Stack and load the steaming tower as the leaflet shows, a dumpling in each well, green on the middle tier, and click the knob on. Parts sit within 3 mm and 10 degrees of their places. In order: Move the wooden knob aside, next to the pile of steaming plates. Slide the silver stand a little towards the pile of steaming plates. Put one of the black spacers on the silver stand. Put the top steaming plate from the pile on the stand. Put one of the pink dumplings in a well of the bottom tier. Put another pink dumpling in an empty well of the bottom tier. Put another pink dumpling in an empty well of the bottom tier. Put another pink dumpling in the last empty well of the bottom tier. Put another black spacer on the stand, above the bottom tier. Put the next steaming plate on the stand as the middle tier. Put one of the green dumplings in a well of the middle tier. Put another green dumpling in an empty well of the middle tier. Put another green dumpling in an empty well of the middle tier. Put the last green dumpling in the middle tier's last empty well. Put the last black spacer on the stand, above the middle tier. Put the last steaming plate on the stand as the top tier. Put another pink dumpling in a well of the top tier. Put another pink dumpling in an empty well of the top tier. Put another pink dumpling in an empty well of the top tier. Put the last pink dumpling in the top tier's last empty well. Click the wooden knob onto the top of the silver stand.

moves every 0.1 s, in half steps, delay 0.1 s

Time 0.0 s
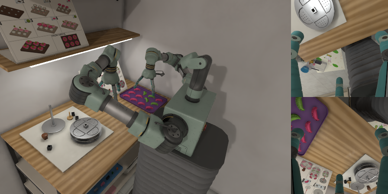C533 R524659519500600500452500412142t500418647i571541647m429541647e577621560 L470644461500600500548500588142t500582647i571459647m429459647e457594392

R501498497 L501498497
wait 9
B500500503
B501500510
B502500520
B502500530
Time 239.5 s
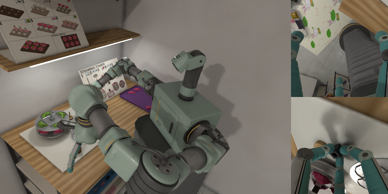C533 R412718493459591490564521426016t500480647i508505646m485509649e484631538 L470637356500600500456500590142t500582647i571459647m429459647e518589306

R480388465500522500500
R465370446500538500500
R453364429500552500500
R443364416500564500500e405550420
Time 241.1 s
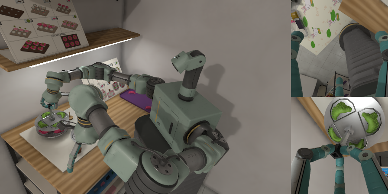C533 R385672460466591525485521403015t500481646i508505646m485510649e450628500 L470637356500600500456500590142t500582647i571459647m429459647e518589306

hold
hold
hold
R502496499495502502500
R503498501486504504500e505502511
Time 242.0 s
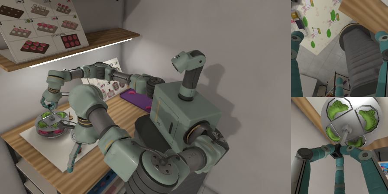C533 R385673460465592519483514402015t500481646i508505646m485510649e451628502 L470637356500600500456500590142t500582647i571459647m429459647e518589306

R504512498e500494500
R504512498
R502508499
hold
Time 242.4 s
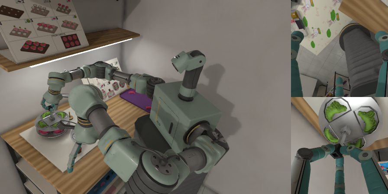C533 R385676460465592519483513402015t500481646i508505646m485510649e451627503 L470637356500600500456500590142t500582647i571459647m429459647e518589306

hold
R504498500
hold
hold
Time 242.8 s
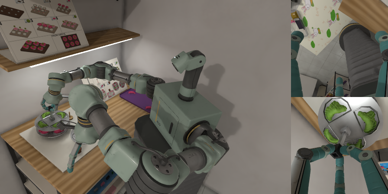C533 R385676460465592518483513402015t500481646i508505646m485510649e451627503 L470637356500600500456500590142t500582647i571459647m429459647e518589306

R502514499
R504532498
R504552498
R502562499
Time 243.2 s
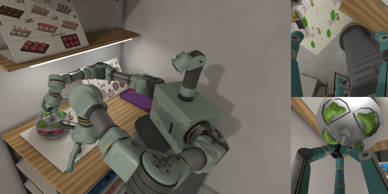C533 R385680460465592519483513402015t500481646i508505646m485510649e451629503 L470637356500600500456500590142t500582647i571459647m429459647e518589306

R502556499
R502544499
R504524498
hold
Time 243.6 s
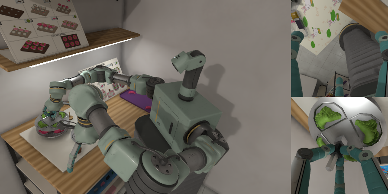C533 R385689460465592519483513402015t500481646i508505647m485510649e452634503 L470637356500600500456500590142t500582647i571459647m429459647e518589306

hold
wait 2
Rt500495499m496502500
hold
Rt500495498
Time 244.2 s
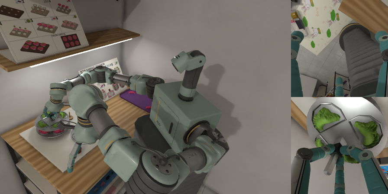C533 R385690460465592518483513402017t500480646i508505647m484510649e452634503 L470637356500600500456500590142t500582647i571459647m429459647e518589306

Rt500493500m496503500
Rt500495501m495503500
hold
hold
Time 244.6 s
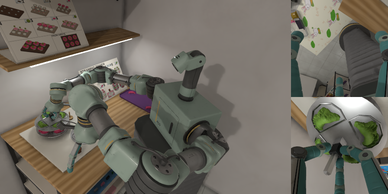C533 R385690459465592518483513402026t500472645i509505647m479513649e452634503 L470637356500600500456500590142t500582647i571459647m429459647e518589306

hold
hold
R510478498
R520462495500498500500
R542456496499488498500t500500501m499500500
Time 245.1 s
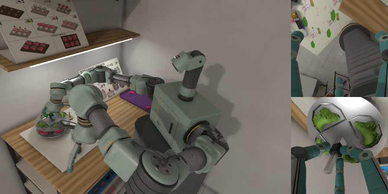C533 R386689459465592518483513402028t500471646i508505647m477514649e452634503 L470637356500600500456500590142t500582647i571459647m429459647e518589306

R565464504500474496500t500499501m498500499
R585486513501454493500m498501498
R597508520500438491500
R600526523500426491500
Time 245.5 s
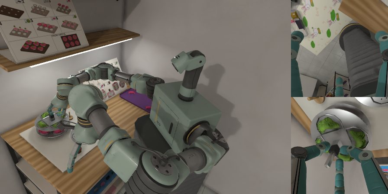C533 R396684460465593513499513401030t500470647i508505646m475515648e455631509 L470637356500600500456500590142t500582647i571459647m429459647e518589306

R600536523501420493500m499500499
R599542521502418495500
R599544521502418499500
R599546521501418502500
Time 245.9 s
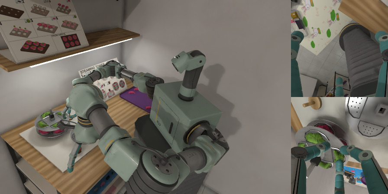C533 R412691463466594498543514411030t500470647i508505646m474515647e466632524 L470637356500600500456500590142t500582647i571459647m429459647e518589306

R598546522498420505500
R597546520499422507500
R594548519498426510500
R588550515499436512500
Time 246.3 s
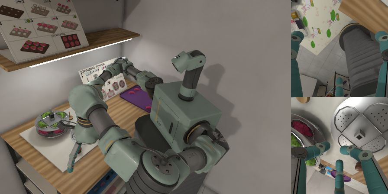C533 R427699466467593483578516439030t500470647i508505646m474515647e479629535 L470637356500600500456500590142t500582647i571459647m429459647e518589306

R576550512499446512500
R553546505499464507500
R530542498500478504500
R511528495
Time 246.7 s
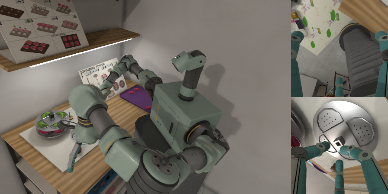C533 R439707468468591473591521463030t500470647i508505646m474515647e488626541 L470637356500600500456500590142t500582647i571459647m429459647e518589306

hold
hold
hold
hold
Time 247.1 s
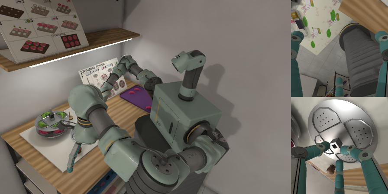C533 R439710467469591472592521466030t500470647i508505646m474515647e487627540 L470637356500600500456500590142t500582647i571459647m429459647e518589306

R496514495
R487530490500498500500
R484542488
R485540487
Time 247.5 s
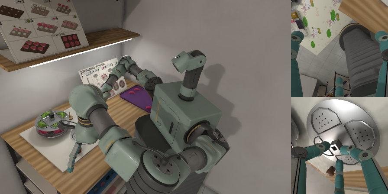C533 R438713466469591472592521466030t500470647i508505646m474515647e486628539 L470637356500600500456500590142t500582647i571459647m429459647e518589306

R491528491
hold
hold
hold
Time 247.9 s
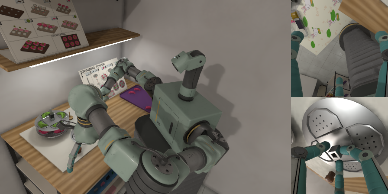C533 R436718465469591472592521467030t500470647i508505646m474515647e483632537 L470637356500600500456500590142t500582647i571459647m429459647e518589306

hold
hold
Rt500511500m507496502
hold
Rm507496501
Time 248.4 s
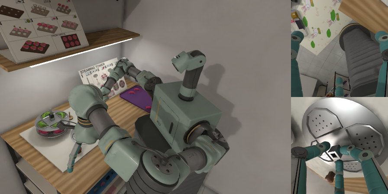C533 R436718465469591472592521467024t500476647i508505646m477513648e483632537 L470637356500600500456500590142t500582647i571459647m429459647e518589306

Rm509495500
Rt500502499m510495498
Rt500503499m510494498
Rt500504498m511493497
